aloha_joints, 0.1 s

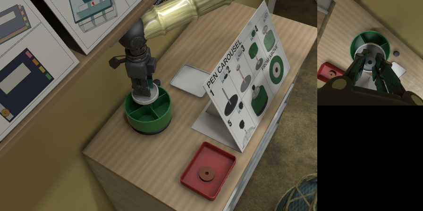R joints 126 -3 58 66 -43 -80 34, 807 199 175, 0 0 -100, 34 -94 0, 23. Torso joints 430. Camera 343 685 1001, 38 -44 -81, -83 -55 -9
[2.196, -0.044, 1.005, 1.150, -0.747, -1.393, 0.585, 0.20, 0.430]

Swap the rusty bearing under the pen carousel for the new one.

[2.194, -0.043, 1.001, 1.156, -0.748, -1.384, 0.587, 0.13, 0.430]
